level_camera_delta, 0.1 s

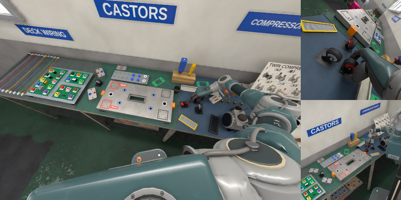R 370 692 390, 0 100 0, -100 0 3, 48, tips 15 15 124, 24 78 125, 6 78 125, -10 40 66, -21 39 59. Base. Head -10 60. Camera 718, 0 87 49, 100 0 0

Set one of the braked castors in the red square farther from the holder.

R500500500500500500487t500509500i500492500m500492500r500500500l500501499 B500500500 E501500
